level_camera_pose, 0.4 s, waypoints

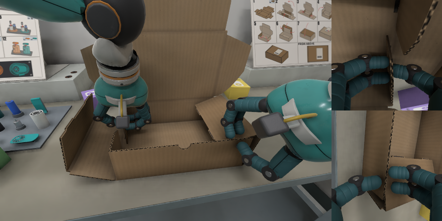R 123 183 185, -31 80 52, -27 -60 76, 10, tips 0 -15 127, 12 10 130, -12 13 129. L -94 213 264, -15 94 30, -98 -9 -19, 0, tips 0 12 129, 12 -5 130, -12 -3 129. Base. Head 0 33. Camera 253, 0 55 84, 100 0 0
R531546296469580552473440576010t500500500i500500500m500500500 L477553316485594530402491481000t500500500i500500500m500500500 B500500500 E500500

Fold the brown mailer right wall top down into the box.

R531546297466584543463447576013t500498500i500501499m500503500 L477555316485594530402490482000t500481487i500515491m500511493
